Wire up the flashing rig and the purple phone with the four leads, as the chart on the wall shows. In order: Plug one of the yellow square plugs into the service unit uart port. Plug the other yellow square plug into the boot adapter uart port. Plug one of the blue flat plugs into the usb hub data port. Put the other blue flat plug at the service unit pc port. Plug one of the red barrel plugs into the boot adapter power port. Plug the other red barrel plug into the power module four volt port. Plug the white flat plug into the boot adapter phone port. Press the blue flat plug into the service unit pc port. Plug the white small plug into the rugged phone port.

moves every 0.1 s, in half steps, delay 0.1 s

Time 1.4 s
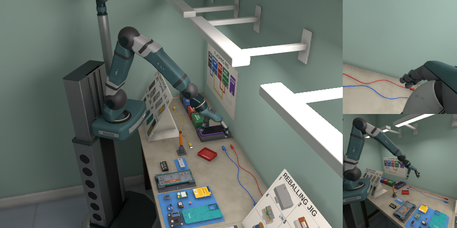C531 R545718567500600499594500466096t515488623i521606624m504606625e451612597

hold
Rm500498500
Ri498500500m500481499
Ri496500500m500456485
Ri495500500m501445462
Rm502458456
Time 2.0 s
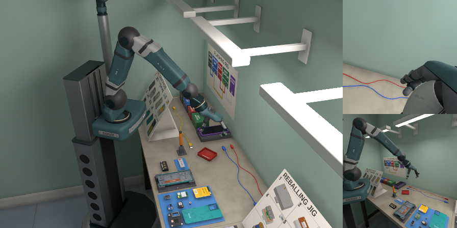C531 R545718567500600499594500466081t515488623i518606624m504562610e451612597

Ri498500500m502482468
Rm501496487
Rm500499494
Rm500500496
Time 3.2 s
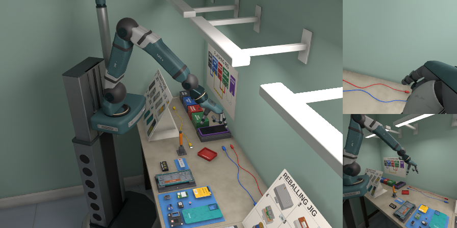C531 R545705567500600499594500466072t515488623i516605624m506544574e450600598

R500462500e502460500
R500460500e500460500
R498458500e498460500
R500460500e500460500
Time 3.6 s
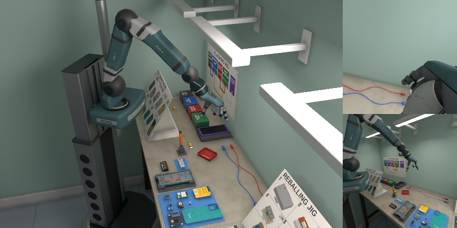C531 R545694567500600499594500466072t515488623i516605624m506544574e450591598

R500462500e502460500
R500460500e500460500
R500460500e500460500
R500460500e500460500
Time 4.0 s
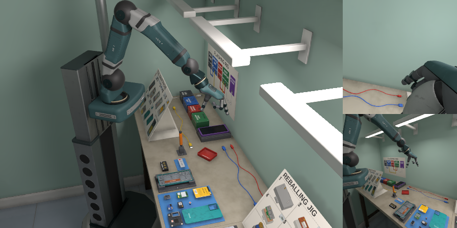C531 R545687567500600499594500466072t515488623i516605624m506544574e450582598

R500462500e502460500
R500460500e500460500
R500460498e500460500
R500460498e500460500
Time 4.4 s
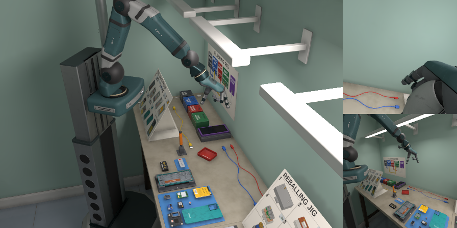C531 R545677566500600499594500466072t515488623i516605624m506544574e450573598

R500466500e504460499
R500476500e508464498
R500486500e506478499
hold
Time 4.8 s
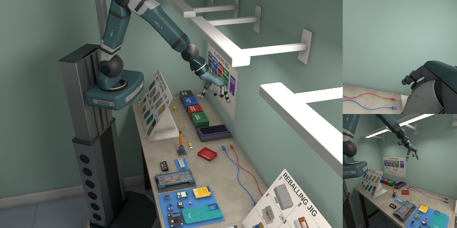C531 R545673566500600499594500466072t515488623i516605624m506544574e451566597

hold
hold
hold
hold
R496526501500500498500t500511501i499489501
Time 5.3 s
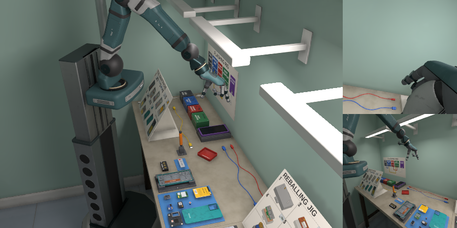C531 R545672566500600499594500466072t515488623i516605624m506544574e451566597

R490556502
R486582501499500496500t500513501i500487500
R480598503499500494500t500510497i500487490
R469612507499500494500t500511490i500486484
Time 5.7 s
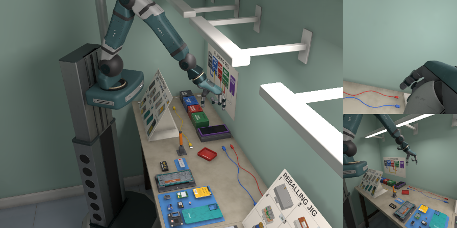C531 R542689567502600498594497466049t515503624i515588623m506544574e459569594

R459620510496500493500t501513483i501489484
R452622513496502491500i502491491
R444620515498502490500t501511491i501497497
R436618517496502491500t500504497i501495500
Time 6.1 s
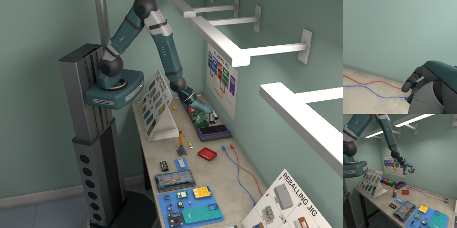C531 R532716570508600496593491465028t517516608i517575608m506544574e476581587

R431612520495500489500t500503499
R427604521495500489500i500498499
R427594521495502489500t500509498i501492497m500500498
R429582523495502489500t500502499i500497499m500500499
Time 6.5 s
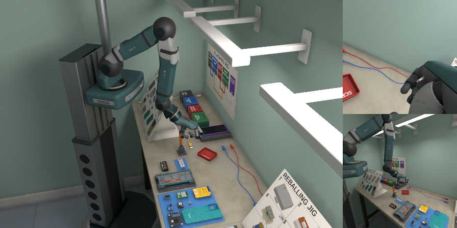C531 R516739574516598492592482465021t516521607i517570607m506544574e494605579

R433568522495502489500t500509497i501491497m500500498
R439554521496502491500t500498501i499504502m500500501
R446542517496500493500t500498501i499504502
R467522510497500495500
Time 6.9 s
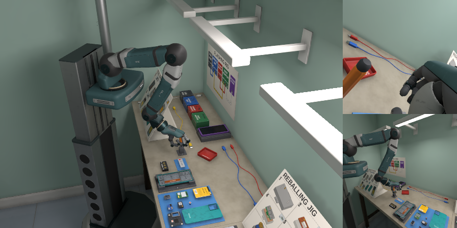C531 R503751579523597489590475465017t516524606i517569607m506544573e503629575

hold
R500500500
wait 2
R500500500
B499500496
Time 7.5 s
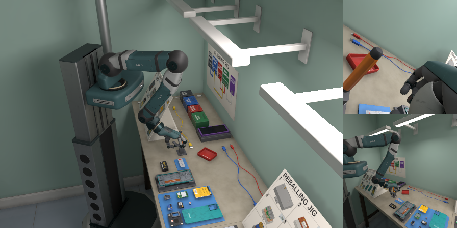C531 R502752579524596489590474465020t516523606i517571608m506544574e503632575

B495500486
B489500470
B484501455
R498498499 B479501443
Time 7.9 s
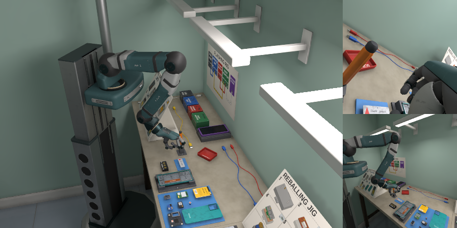C531 R495752574523597487587474457020t516523606i517571608m506544574e496632569

B476501436
B475502431
B475502429
B476502434
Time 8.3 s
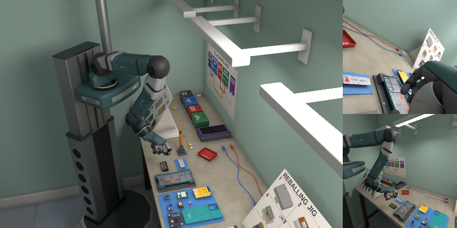C531 R475752562519596482576474440020t516523606i517571608m506544574e475632557

B478501441
B481501450
B486501462
B492500477
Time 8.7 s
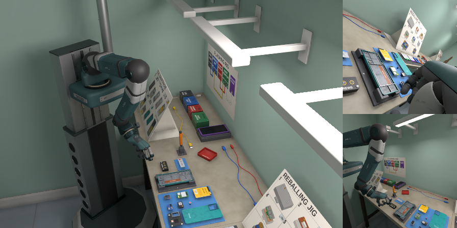C531 R460752556517596480566474430020t516523606i517571608m506544574e458632551

B499500491
R502502500 B509500495
B522500489
B535500481
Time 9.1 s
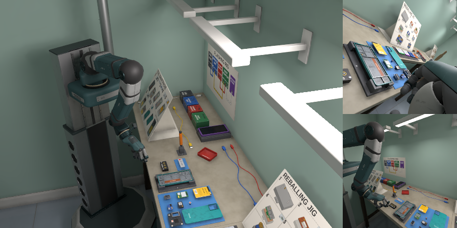C531 R459752552516596479564473428020t516523606i517571608m506544574e459632547

B546499474
B554499469
B559498468
B561498467
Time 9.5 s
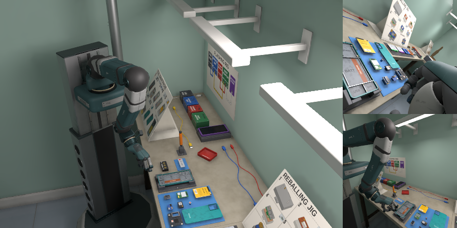C531 R467752532514596478558474423020t516523606i517571608m506544574e467632524

B559498469
B554499472
B545499477
B534499482
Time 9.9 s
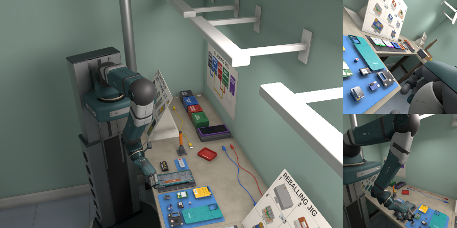C531 R475752507512597477551474418020t516523606i517571608m506544574e473632500

R499498502 B521500489
B509500497
B502500504
B502500513
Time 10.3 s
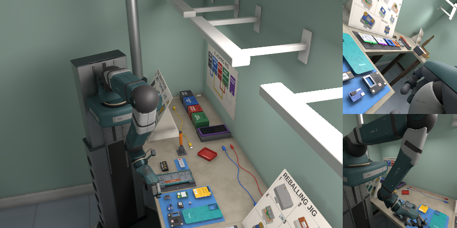C531 R477752498512597477549474417020t516523606i517571608m506544574e475632495

B505500522
B507500530
R502500500 B508500537
B510500544
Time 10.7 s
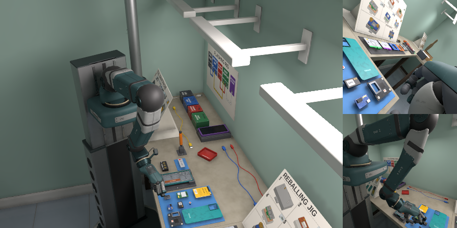C531 R484752500513597477554474420020t516523606i517571608m506544574e484632497

B512500550
B514501557
B515501563
R500500502 B516501567
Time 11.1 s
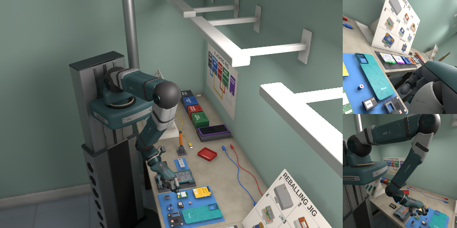C531 R501752508517597480568474432020t516523606i517571608m506544574e501632503

B517501571
B518501575
B519501579
B519502581
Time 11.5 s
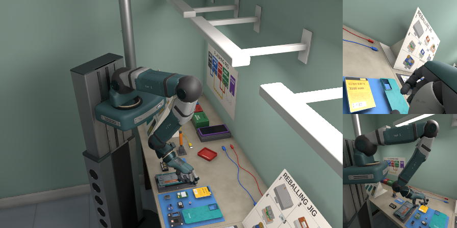C531 R518752519521597484580474447020t516523606i517571608m506544574e521632516

R500500502500500500500 B519502582
B520502581
B520502580
B519502580
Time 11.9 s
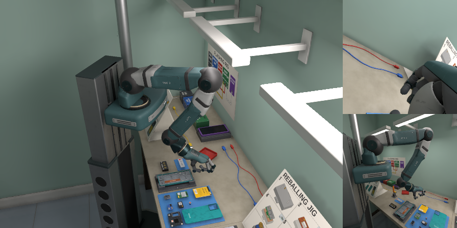C531 R538752540524597491592474472020t516523606i517571608m506544574e540632536

B518502578
B518502574
B517501570
B516501566
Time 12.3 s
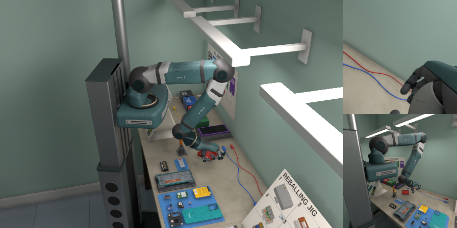C531 R548752558526597496596474491020t516523606i517571608m506544574e552632557

B515501562
B513501557
B512501551
B510501544
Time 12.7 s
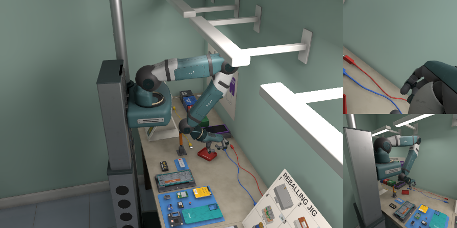C531 R555752578526597501596474511020t516523606i517571608m506544574e558632575

B508501536
R500500498 B507501528
B505501520
B503501512
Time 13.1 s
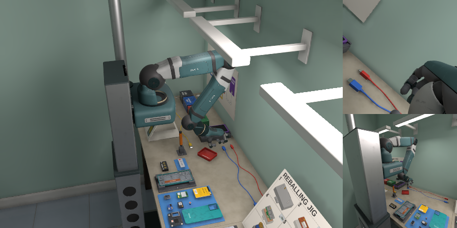C531 R556752587526597503595474519020t516523606i517571608m506544574e560632584

hold
R500498498
hold
hold
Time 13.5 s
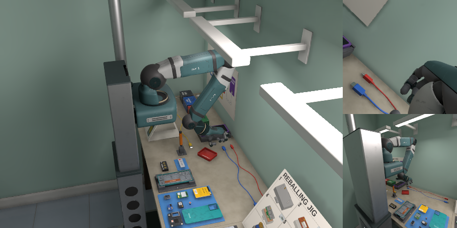C531 R556752588526597504594474520020t516523606i517571608m506544574e560632585

R499500502500498500500 B500500500
R486498520495488497500
R474496537489474496500
R465498551485464495500
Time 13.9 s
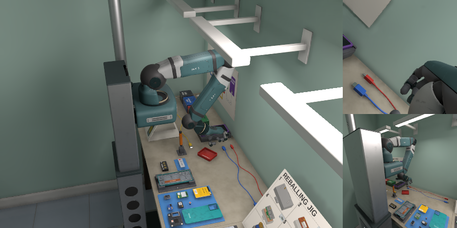C531 R554752592527596502592474530020t516523606i517571608m506544574e559633590

R458500559482458494500
R453504562482454492500
R454510564479450491500
R454514566479450491500
